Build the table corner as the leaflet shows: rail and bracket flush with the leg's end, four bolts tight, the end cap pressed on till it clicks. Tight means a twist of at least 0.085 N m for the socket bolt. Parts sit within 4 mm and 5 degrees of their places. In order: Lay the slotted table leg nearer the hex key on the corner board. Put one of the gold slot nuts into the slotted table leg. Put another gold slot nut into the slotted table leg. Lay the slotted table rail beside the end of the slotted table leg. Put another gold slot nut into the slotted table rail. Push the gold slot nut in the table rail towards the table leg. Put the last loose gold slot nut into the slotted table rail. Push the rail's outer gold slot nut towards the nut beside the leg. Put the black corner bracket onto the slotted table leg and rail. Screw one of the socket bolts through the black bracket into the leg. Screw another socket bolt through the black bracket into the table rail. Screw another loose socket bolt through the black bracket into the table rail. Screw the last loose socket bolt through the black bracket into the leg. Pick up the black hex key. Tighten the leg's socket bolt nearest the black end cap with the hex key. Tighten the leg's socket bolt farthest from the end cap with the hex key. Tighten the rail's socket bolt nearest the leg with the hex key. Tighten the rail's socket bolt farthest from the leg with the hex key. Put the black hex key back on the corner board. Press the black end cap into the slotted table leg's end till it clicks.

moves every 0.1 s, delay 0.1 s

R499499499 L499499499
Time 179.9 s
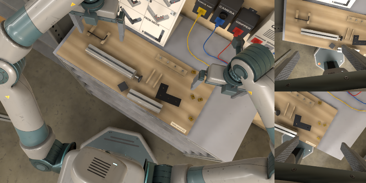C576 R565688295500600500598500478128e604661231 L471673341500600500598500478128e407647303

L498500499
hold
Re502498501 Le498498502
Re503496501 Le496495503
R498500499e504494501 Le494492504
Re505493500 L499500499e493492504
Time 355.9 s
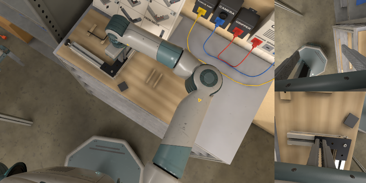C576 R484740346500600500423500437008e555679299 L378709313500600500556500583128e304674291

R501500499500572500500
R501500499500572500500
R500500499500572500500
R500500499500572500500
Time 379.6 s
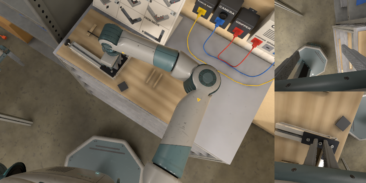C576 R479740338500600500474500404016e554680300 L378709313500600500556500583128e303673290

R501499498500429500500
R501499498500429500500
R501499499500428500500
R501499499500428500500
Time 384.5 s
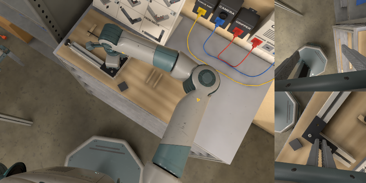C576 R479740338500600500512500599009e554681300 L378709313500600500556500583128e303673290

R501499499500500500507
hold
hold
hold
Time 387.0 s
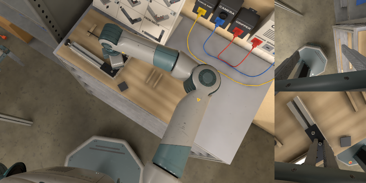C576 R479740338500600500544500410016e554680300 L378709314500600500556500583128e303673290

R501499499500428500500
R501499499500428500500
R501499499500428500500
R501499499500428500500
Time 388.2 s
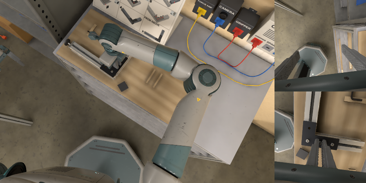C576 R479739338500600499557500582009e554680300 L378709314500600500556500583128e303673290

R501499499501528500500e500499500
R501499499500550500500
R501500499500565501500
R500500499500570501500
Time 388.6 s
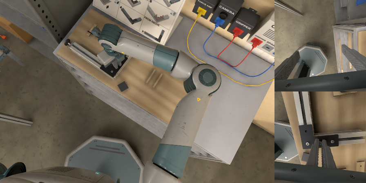C576 R479739338500600500588500548009e554679300 L378709313500600500556500583128e303673290

R501500499500572500500
R501499499500572500500e498500501
R501499499500572500500
R501499499500572500500
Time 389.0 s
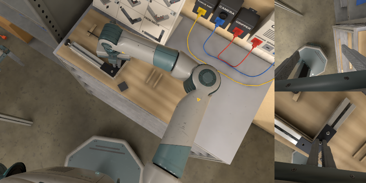C576 R479740338500600500594500466009e554680300 L378709314500600500556500583128e303673290

R501500499500572500500
R501500499500572500500
R501500499500572500500e500500500
R501499498500572500500
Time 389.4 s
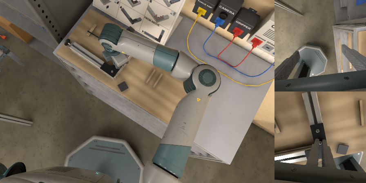C576 R479740338500600500537500407009e554680300 L378709313500600500556500583128e303673290

R501499498500572500500
R501500498500572500500
R501500499500572500500
R501500499500572500500
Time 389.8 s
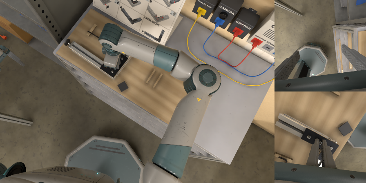C576 R479740338500600500454500411009e554680300 L378709314500600500556500583128e303673290

R501500499500572500500
R501500498500572500500
R501500498500571500500e498500501
R501499498500571500500
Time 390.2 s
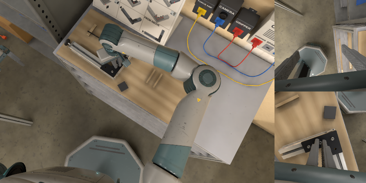C576 R479740338500600500403500476009e554681300 L378709314500600500556500583128e303673290

R501499499500572500500
R500499499500572500500
R500500499500572500500
R500500499500572500500
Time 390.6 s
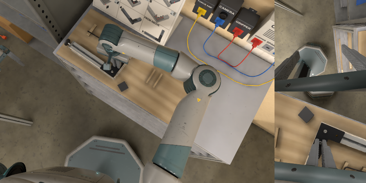C576 R479740338500600500418500557009e554681300 L378709313500600500556500583128e303673290

R500500499500572500500e498501501
R500500499500572500500
R501500499500569500500
R501500499500551500500
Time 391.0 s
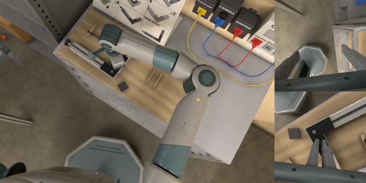C576 R479740338500600500488500599009e554681300 L378709313500600500556500583128e303673290

hold
hold
hold
hold
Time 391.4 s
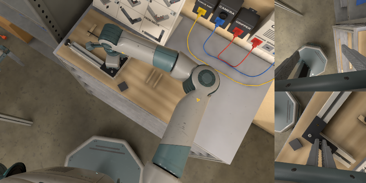C576 R479740338500600500512500599009e554682300 L378709313500600500556500583128e303673290

R500499499501500500514
R500499499501500500507
hold
hold
hold
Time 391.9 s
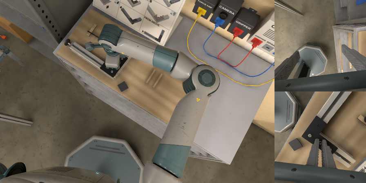C576 R479740338501600500512500599016e554681300 L378709314500600500556500583128e303673290

hold
R501499499500498500500
R502499499500479500500
R501499499500456500500
R501499499500438500500
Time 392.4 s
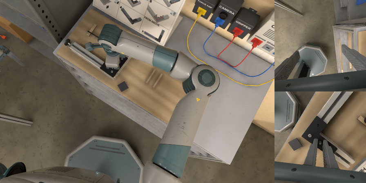C576 R479740338501600500499500600016e554681300 L378709313500600500556500583128e303673290

R501499499500431500500
R501499499500429500500
R501499499500428500500
R501499499500428500500
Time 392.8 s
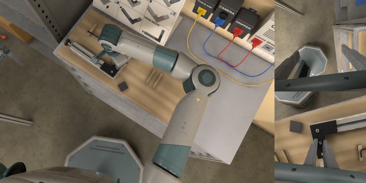C576 R479740338500600500435500576016e554681300 L378709314500600500556500583128e303673290

R501499499500428500500
R500499499500428500500
R500499499500428500500
R500499499500428500500
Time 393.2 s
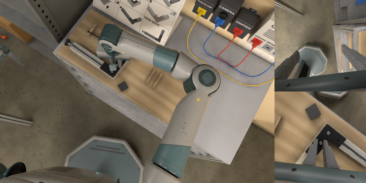C576 R479740338500600500400500491016e554681300 L378709313500600500556500583128e303673290

R501499499500428500500
R501499499500428500500
R501499498499428500500
R501499498499428500500
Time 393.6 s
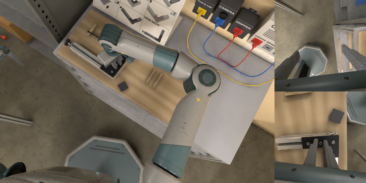C576 R479740338500600500441500419016e554680300 L378709313500600500556500583128e303673290

R501499499500428500500
R501499499500428501500
R501499499500429501500
R501499499500429500500
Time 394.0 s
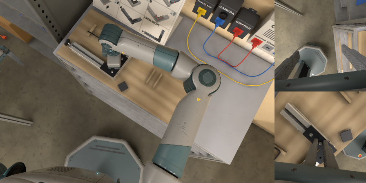C576 R479740338500600500522500402016e554680300 L378709314500600500556500583128e303673290

R501499499500428500500
R500499499500428500500
R500499499500428500500
R501499499500428500500
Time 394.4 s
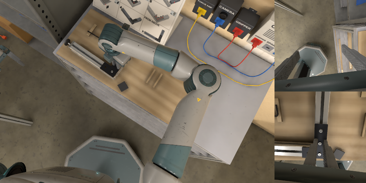C576 R479740338500600500588500452016e554680300 L378709313500600500556500583128e303673290

R501499499500428500500
R501499499500428500500
R501499499500428500500
R501499499500429500484
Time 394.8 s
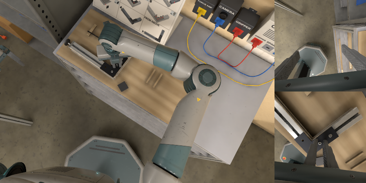C576 R479740338500600499594500534016e554680300 L378709313500600500556500583128e303673290

R501499499500443500500
R501499499501466500500
hold
hold
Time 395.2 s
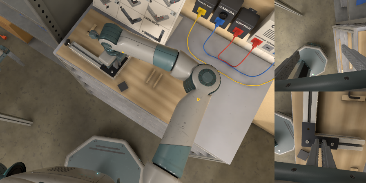C576 R479739338500600500558500582008e554679300 L378709314500600500556500583128e303673290

R501500498500514500500
R501500498500538500500
R500500499500558500500e498500501
R500500499500568500500
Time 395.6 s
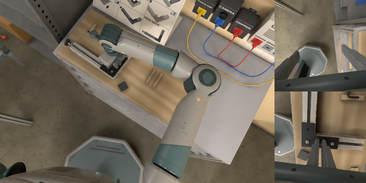C576 R479740338500600500575500566008e554680300 L378709314500600500556500583128e303673290

R500500499500571500500
R501500499500572501500
R501500499500572501500
R501500499500572501500e500501500
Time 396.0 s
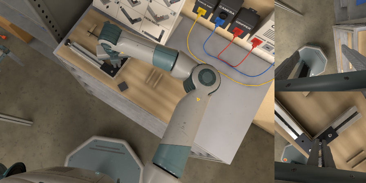C576 R479740338500600500599500488008e554680300 L378709313500600500556500583128e303673290

R501500499500572500500
R501500499500572500500
R501500499500572500500
R501500499500572500500
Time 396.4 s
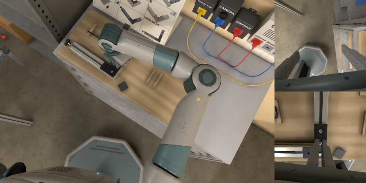C576 R479740338500600500557500418008e554680300 L378709313500600500556500583128e303673290

R501500499500572500500
R501500499500572500500
R501500498500572500500e500500500
R501500498500572500500
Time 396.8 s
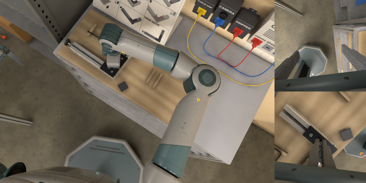C576 R479740338500600500476500403008e554680300 L378709313500600500556500583128e303673290

R501500498500572500500
R501500499500571500500
R501500499500571500500
R501500499500572500500
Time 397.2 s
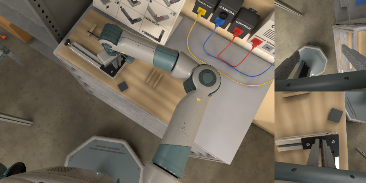C576 R479740338500600500411500454008e554680300 L378709313500600500556500583128e303673290

R501500499500572500500
R501500498500572500500
R501500498500572500500e498500501
R500500498500572500500
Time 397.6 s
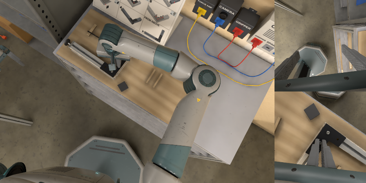C576 R479740338500600500407500536008e554681300 L378709313500600500556500583128e303673290

R501500499500572500500
R500500499500572500500
R501500499500572500500
R500500499500563500500
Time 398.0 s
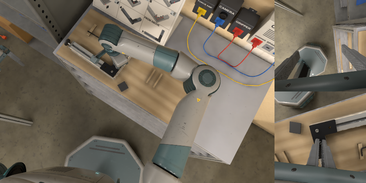C576 R479740338500600500456500590008e554681300 L378709313500600500556500583128e303673290

R500500499500541500500
hold
hold
R500500499500501500500
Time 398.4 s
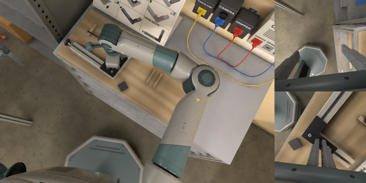C576 R479740338501600500512500599008e554682300 L378709313500600500556500583128e303673290

hold
hold
R500500499500500501514
hold
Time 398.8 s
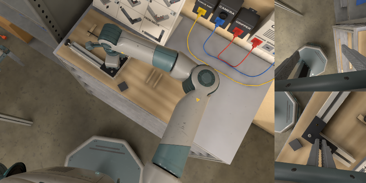C576 R479740338501600500513500599010e554682300 L378709313500600500556500583128e303673290

hold
R501499499500499500500
hold
R501494499
R501489499
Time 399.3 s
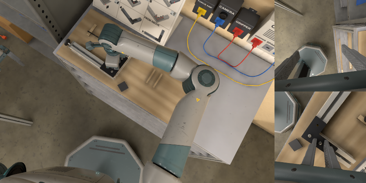C576 R479740338500600500512500599022e554682300 L378709313500600500556500583128e303673290

R501484499501498500500
R503482499500496500500
R508485498500486500500
R515490498500473500500
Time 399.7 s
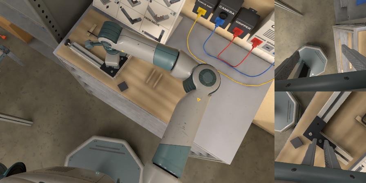C576 R479734338500600500507500600022e554679300 L378709313500600500556500583128e303673290

R524495498500457500500
R531498498500445500500
R534499497500438500500
R535499497500436500500
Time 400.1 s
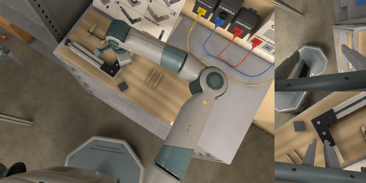C576 R488733338500600500451500587022e561678296 L378709314500600500556500583128e303673290

R534499497500435500500
R534499497500435500500
R534499497500435500500
R535499497500436500500
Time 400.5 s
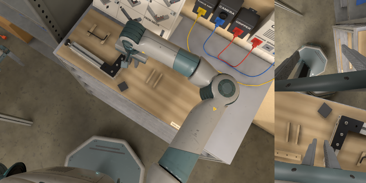C576 R500733337500600500404500529022e570679290 L378709313500600500556500583128e303673290

R535499497500436500500
R534500497500436500500e521498483
R534499497500435500500
R534499497500435500500
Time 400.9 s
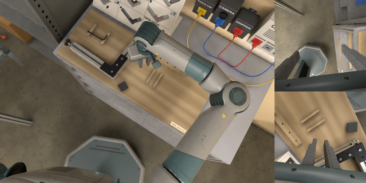C576 R511733336500600500411500455022e577679284 L378709313500600500556500583128e303673290

R535499497500435500500
R534500497500436500500
R534500497500436500500
R534499497500436499500
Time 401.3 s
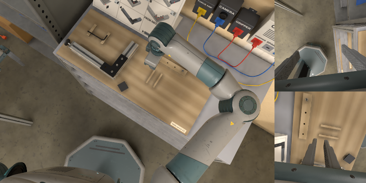C576 R523733335500600500466500406022e584679277 L378709313500600500556500583128e304673290

R534499498500437499500
R533499498500438500500
R532499498500438500500
R532499497500438500500e513498484
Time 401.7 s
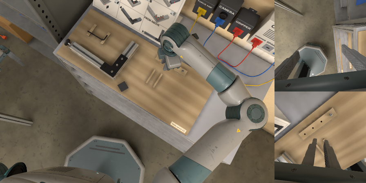C576 R533733335500600500530500405022e588680273 L378709313500600500556500583128e304673290

R532499497500438499500e512496485
R532499497500438499500
R532500497500438500500
R533502497500438500500
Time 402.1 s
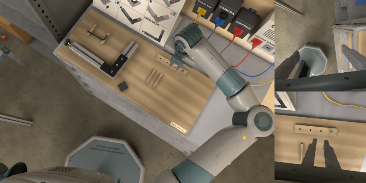C576 R545733334500600500590500457022e594679265 L378709313500600500556500583128e304674291

R529510497500445500500
R523521498500457500500
R514527498500473499500
R507526499500486499500
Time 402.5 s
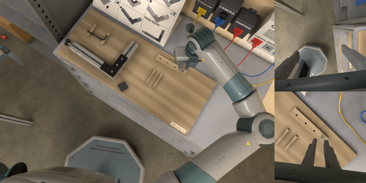C576 R554739333500600500599501511022e597682261 L379709313500600500556500583128e304674291

R502517499
R500509499
R500502499501500500500
hold
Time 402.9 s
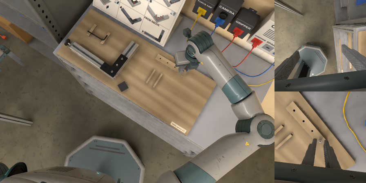C576 R554744333500600500599500516022e597684260 L379709313500600500556500583128e304674291

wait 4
R499499499
hold
hold
hold
R499503500
R499507500
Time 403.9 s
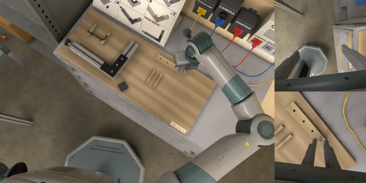C576 R554744333500600500599500515022e597684260 L379709313500600500556500583128e304674291

R500511500500501500500
R500511500
hold
R500503499
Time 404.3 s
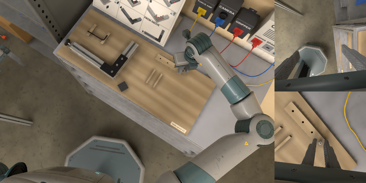C576 R554747334500600500599500515022e597686260 L379709313500600500556500583128e304674291

hold
R500499499500500500478
hold
hold
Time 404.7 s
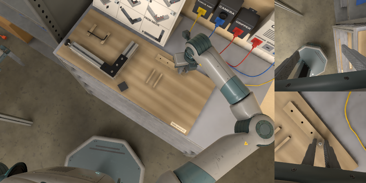C576 R554748334500600500599500515008e597686260 L379709313500600500556500583128e304674291

hold
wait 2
R500494499
R500488499
R499481499
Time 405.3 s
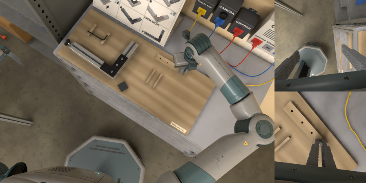C576 R554747334500600500599500515009e597685260 L379709313500600500556500583128e304674291

R497476499500499500500
R487469499500496500500
R475466500500493500500e490483516
R458472499500488500500
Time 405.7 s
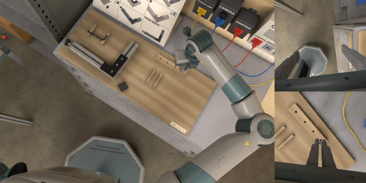C576 R552739334500600500599500517009e596681262 L379709313500600500556500583128e304674291

R443482500500484500500
R433493500499480500500
R429497500499479500500
R428499500500479500500
